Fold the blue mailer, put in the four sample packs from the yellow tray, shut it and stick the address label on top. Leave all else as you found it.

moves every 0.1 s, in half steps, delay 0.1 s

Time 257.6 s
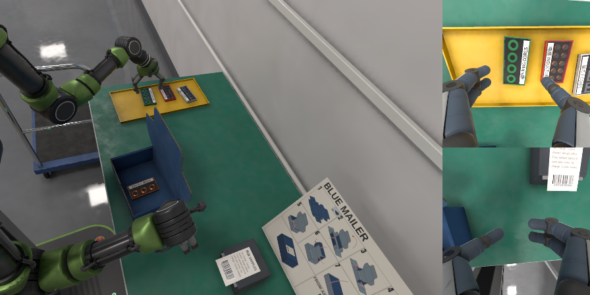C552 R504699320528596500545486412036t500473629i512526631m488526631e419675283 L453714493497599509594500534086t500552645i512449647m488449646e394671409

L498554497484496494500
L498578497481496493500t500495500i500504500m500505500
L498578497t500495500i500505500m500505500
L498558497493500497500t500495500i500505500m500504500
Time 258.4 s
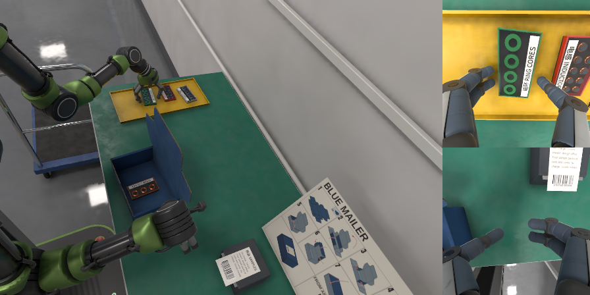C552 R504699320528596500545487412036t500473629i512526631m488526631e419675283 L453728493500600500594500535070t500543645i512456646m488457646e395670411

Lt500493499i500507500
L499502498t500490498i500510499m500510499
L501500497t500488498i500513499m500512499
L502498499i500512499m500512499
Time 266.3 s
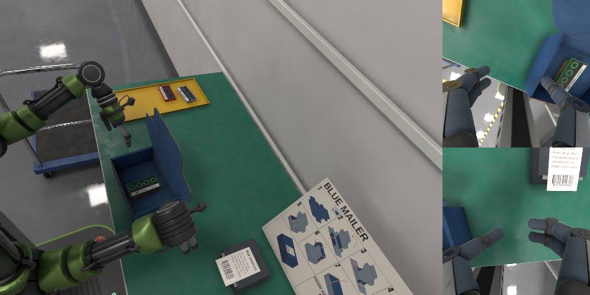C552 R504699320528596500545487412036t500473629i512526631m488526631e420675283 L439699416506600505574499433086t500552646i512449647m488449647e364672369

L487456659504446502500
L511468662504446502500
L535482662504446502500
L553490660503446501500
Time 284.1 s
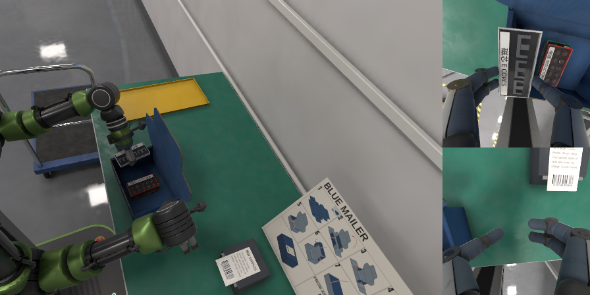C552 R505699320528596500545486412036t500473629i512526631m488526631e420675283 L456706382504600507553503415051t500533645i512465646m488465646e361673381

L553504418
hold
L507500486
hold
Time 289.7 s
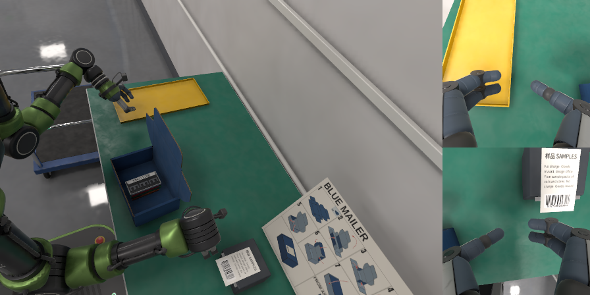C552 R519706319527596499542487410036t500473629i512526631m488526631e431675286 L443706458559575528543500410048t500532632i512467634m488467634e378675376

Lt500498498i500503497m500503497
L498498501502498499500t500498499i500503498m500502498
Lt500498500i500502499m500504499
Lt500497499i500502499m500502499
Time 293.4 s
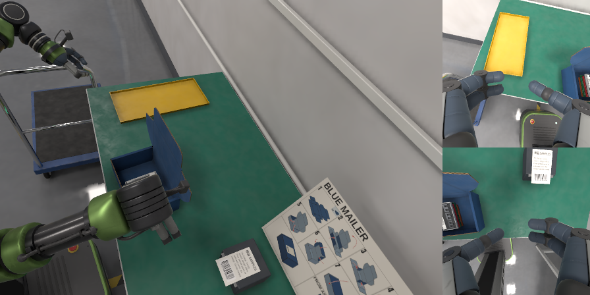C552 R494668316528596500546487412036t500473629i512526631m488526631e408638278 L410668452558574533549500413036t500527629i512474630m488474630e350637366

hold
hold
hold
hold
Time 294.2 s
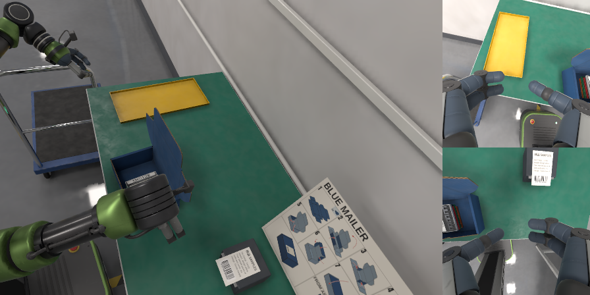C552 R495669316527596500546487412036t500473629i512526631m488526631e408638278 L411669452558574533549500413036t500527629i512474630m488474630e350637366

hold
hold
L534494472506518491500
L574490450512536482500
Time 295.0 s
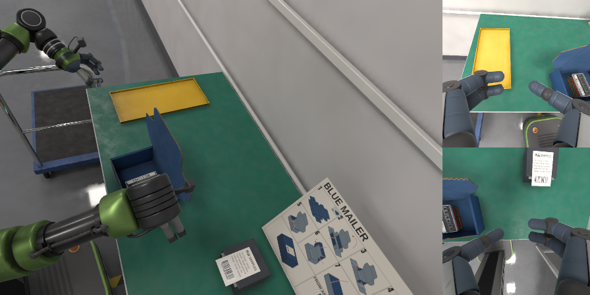C552 R495668316527596500546487412036t500473629i512526631m488526631e408638278 L427666441574563522525503403036t500527629i512474630m488474630e349637367

L619482419518558469500
L619482419518558469500
L619484419518560469500
L622482420518560469500
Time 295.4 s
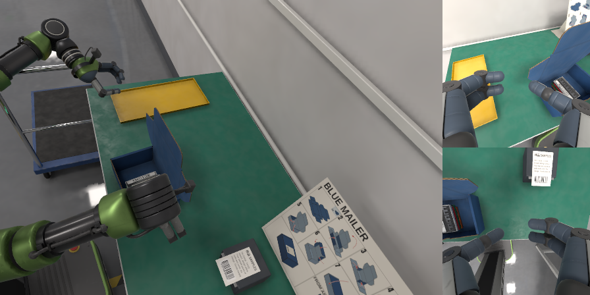C552 R495668316528596500546487412036t500473629i512526631m488526631e408638278 L449663426588547498491513401036t500527629i512474630m488474630e352638374

L622482420518560469500
L617482423519556470500
L584486443513540479500
hold
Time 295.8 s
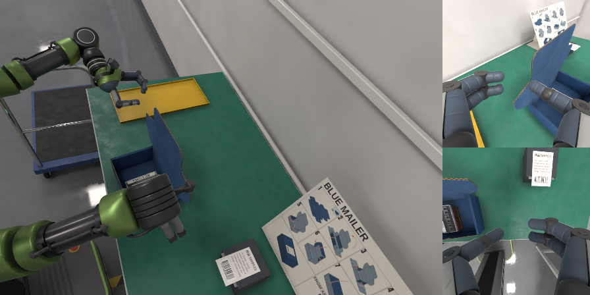C552 R495668316528596500546487412036t500473629i512526631m488526631e408638278 L467661415591535476467524409036t500527629i512474630m488474630e362637384

hold
hold
L499498498502502499500
hold
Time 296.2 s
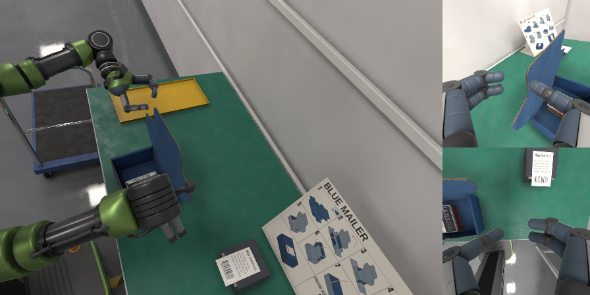C552 R495668316528596500546487412036t500473629i512526631m488526631e408638278 L470660412590532471462527411036t500527629i512474630m488474630e364636385

hold
R500500500
hold
hold
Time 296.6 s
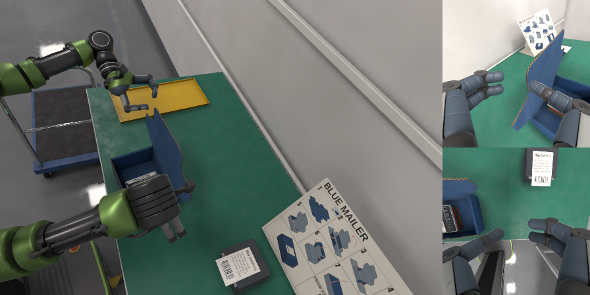C552 R495669316527596500546487412036t500473629i512526631m488526631e408638278 L471660412590533471462527412036t500527629i512474630m488474630e364636385

L515514468t500495500i500505500m500505500
L532530440
L538536428t500495500i500505500m500505500
L530528441t500495500i500505500m500505500
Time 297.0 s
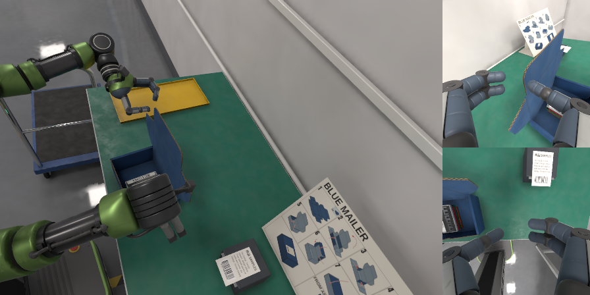C552 R495668316528596500546487412036t500473629i512526631m488526631e408638278 L473663407590533471462527412029t500523629i512478630m488478630e364637383

L515516465t500495500i500505500m500505500
Lt500495500i500505500m500505500
Lt500495500i500505500m500505500
L499500498t500495500i500505500m500505500
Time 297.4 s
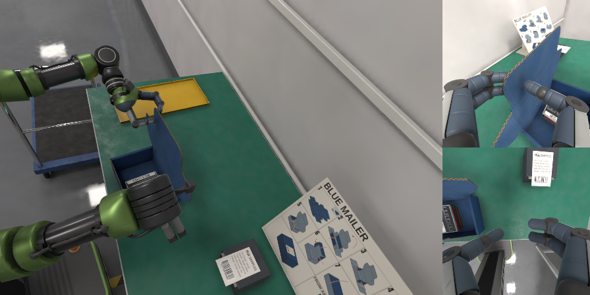C552 R495669316527596500546487412036t500473629i512526631m488526631e408638278 L477666401590533471462527412018t500518629i512484630m488483630e363637382

Lt500495500i500505500m500505500
L500500500t500495500i500505500m500505500
Lt500495500i500505500m500505500
L497500499502502496500t500498500i500505500m500505500
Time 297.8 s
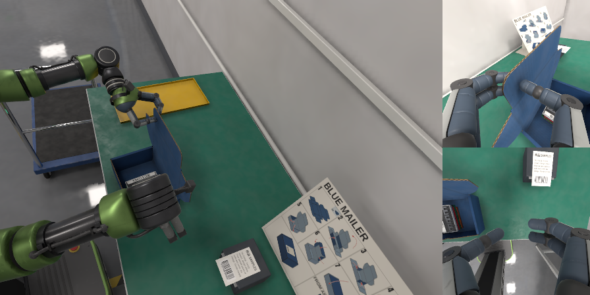C552 R495668316527596500546487412036t500473629i512526631m488526631e408638278 L477666401590533471462527412007t500512629i512489631m488489631e364637382

L488502493513512479500t500498499i500502499m500501499
L478504489526522460500t500493495i500505496m500505497
L473508485538530445500t500488492i500509494m500508495
L470512484544532441500t500487491i500511493m500509495
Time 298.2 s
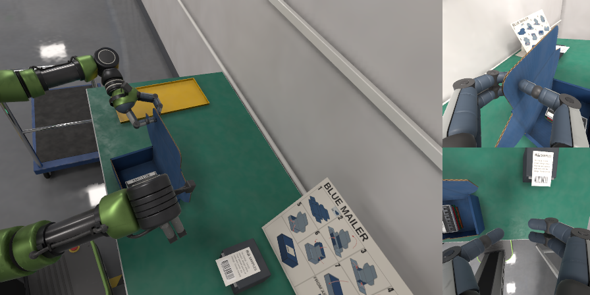C552 R495668316527596500546487412036t500473629i512526631m488526631e408638278 L474666400591521465459543419004t500510628i512489631m488491630e362637382

L470516484550532442500i500512493
L471522486554530441500t500489493
L472528487558526444500t500490494i500513492
L476532490561522444500t500491495i500514492
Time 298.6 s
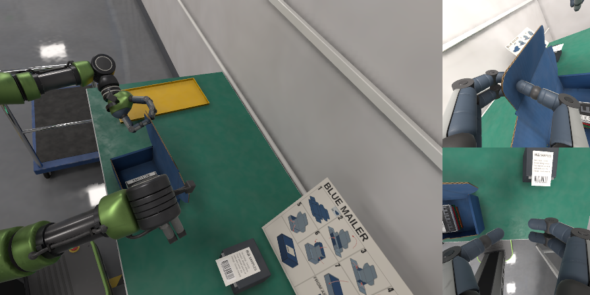C552 R495668315528596500546487412036t500473629i512526631m488526631e408638278 L470668397588502452467575443000t500507627i512488631m488492629e361637381

L479536490563518447500
L483538492566516448500
L486540493567512450500t500493497i500513493m500508496
L489538495570508450500
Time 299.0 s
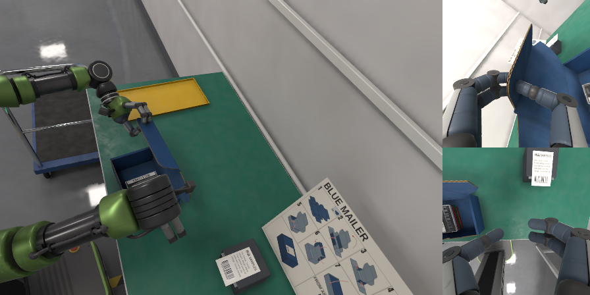C552 R495669316527596500546487412036t500473629i512526631m488526631e408638278 L468672396583496444486595471000t500506626i512491630m488492629e358637379

L493538497570502450500i500511494
L497538499570498450500t500493496m500509495
L501538502570492450500
L505536504565488453500
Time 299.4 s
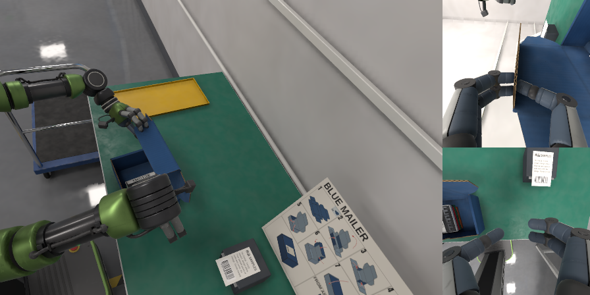C552 R495668316528596500546487412036t500473629i512526631m488526631e408638278 L467678395580495441513599509000t500507628i512491630m488492630e354638375

L504528502547490466500
L501518502526492482500
hold
hold
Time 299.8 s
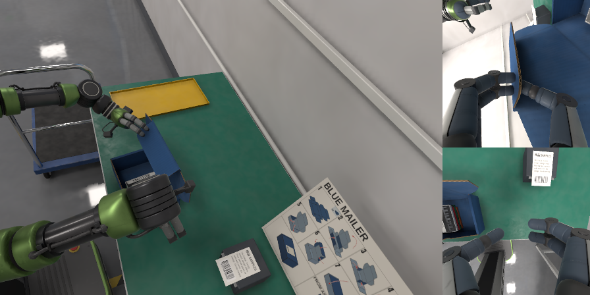C552 R495668316528596500546487412036t500473629i512526631m488526631e408638278 L468681396582494443530589534000t500507629i512491630m488491630e352638374

hold
hold
R504500509503486493500 L495494496481504515500t500496497i500506497m500506497
R508500519504472488500 L494482495461508529500t500500499i500501500m500501500
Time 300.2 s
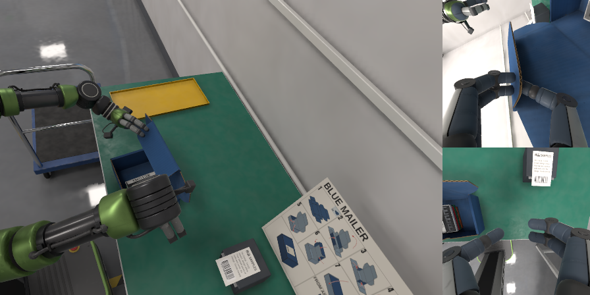C552 R495668316528596501547487413036t500473629i512526631m488526631e408638278 L467681396582494443529590533000t500508629i512491630m488491630e352638374

R512500525505460482500 L494474495446508541500t500502500i500498500m500499500
R514500527505458479500 L495468496439508546500t500503500i500497500m500497500
R514500527507456478500 L496468498438504547500t500504500i500496500m500495500
R514500527507456478500 L499466498438502547500t500509500i500492500m500491500
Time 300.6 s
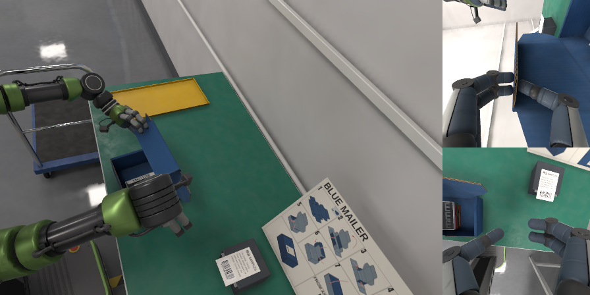C552 R498669321538592512566482427036t500473629i512526631m488526631e409638278 L467676395581495442505600498007t500511629i512487630m488487630e355638376

R514502527507456478500 L503466501436498548500t500516501i500483500m500484500
R515502529505456479500 L501468504441496545500i500483499m500488500
R515502529505456479500 L484472518458496534500i500489500
R515500529505456479500 L459476532479498522500t500504500i500498500
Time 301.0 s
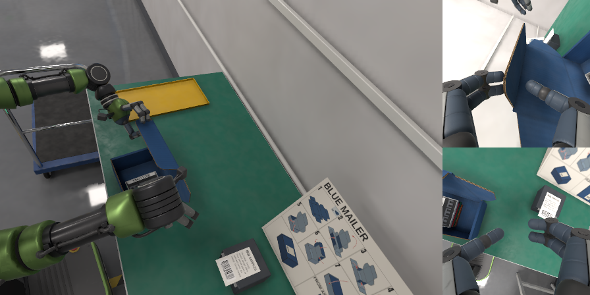C552 R501669326544586525580476445036t500473629i512526631m488526631e410638279 L466672397583498445482593469036t500526630i512471630m488475630e358637379

R514502527505456479500 L443480544495502513500i500502501
R514500527505456479500 L439482549501502512500
R515502529505456479500 L455486552500488524500
R515502529507456481500 L479492555495472539500i500501500
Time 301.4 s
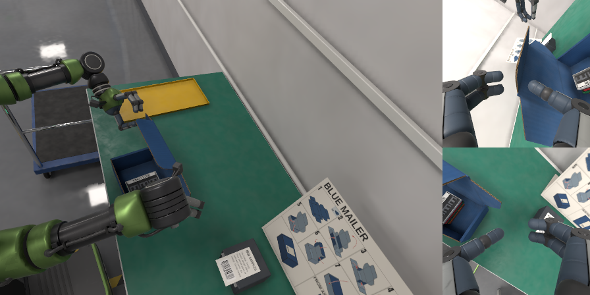C552 R503669330545581537587469462036t500473629i512526631m488526631e412637279 L458669404584503446476592468036t500527629i512473631m488474630e357637378

R516502528507456481500 L499494556493458553500
R516502528508456480500 L508496558492452559500
R516502528507456478500 L510496558490450560500
R515504529507456478500 L513496559490450560500
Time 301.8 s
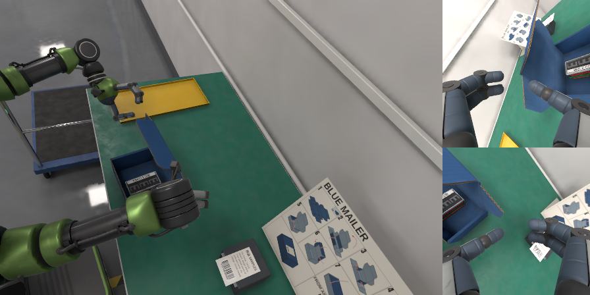C552 R506670336543574551590460483036t500473629i512526631m488526631e416637280 L459669414590529466458579456036t500527629i512474631m488474630e356637378

R514508532505456479500 L513498559490450560500
R512514535505458479500 L514504553490450560500
R503532539503464483500 L520526537491456554500
R494546541504474488500 L525548515493462546500
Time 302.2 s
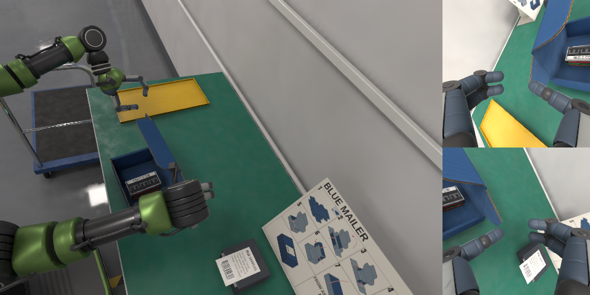C552 R508672342538568563587450503036t500473629i512526631m488526631e420637282 L461671423582556488449561439036t500527629i512474631m488474630e361637382

R490542531 L520546501496476529500
L509528496498486516500
hold
hold
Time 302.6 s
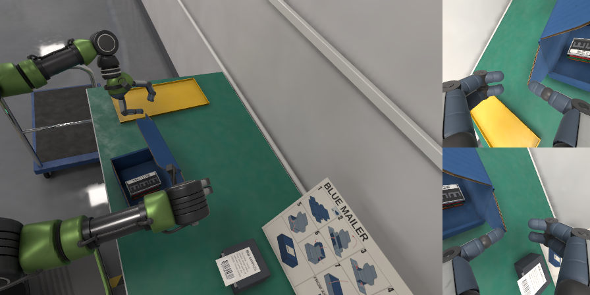C552 R507677346535567566585448508036t500473629i512526631m488526631e420637282 L464677424575566495449553432036t500527629i512474631m488474630e364636384

hold
hold
hold
hold
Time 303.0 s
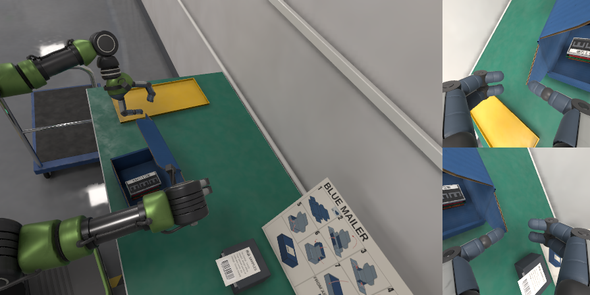C552 R507677346535567566585448507036t500473629i512526631m488526631e420637282 L464677424574567495449553432036t500527629i512474631m488474630e364636384

R484530516501498497500t500505500i500495500m500495500 L504530478501500497500t500495500i500505500m500505500
R470558530502498496500 L509558460502500496500
R466570535t500505500i500495500m500495500 L510570454t500495500i500505500
R476556528t500505500i500495500m500495500 L510554464t500495500i500505500m500505500
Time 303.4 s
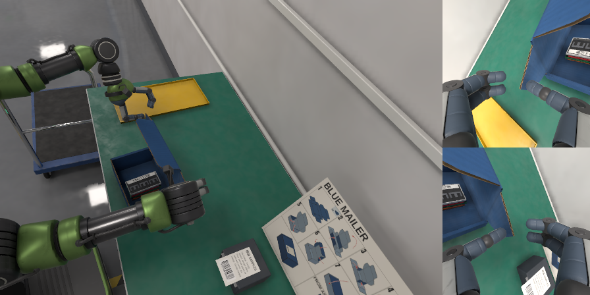C552 R503685350536566566584446508026t500478629i512521631m488521631e418637282 L465685418575565496449554433026t500522629i512479631m488479630e363637382

R487532516t500505500i500495500m500495500 L505532479t500495500i500505500m500505500
R493516507t500505500i500495500m500495500 Lt500495500i500505500m500505500
R497506502t500505500i500495500m500495500 L499506496t500495500i500505500m500505500
Rt500505500i500495500m500495500 L499502498t500495500i500505500m500505500
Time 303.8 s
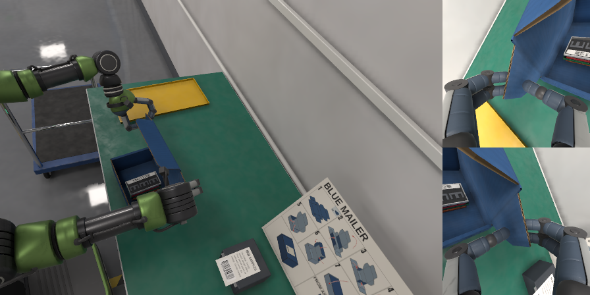C552 R503688352536565566584446508016t500483629i512516631m488516631e418637282 L466688417576565496449554433016t500517629i512484631m488484630e362637381

Rt500505500i500495500m500495500 Lt500495500i500505500m500505500
Rt500505500i500495500m500495500 Lt500495500i500505500m500505500
R499500498t500505500i500495500m500494500 L497500499t500495500i500505500m500505500
R496500498500502500500t500505500i500495500m500494500 L496500498498498501500t500495500i500505500m500505500
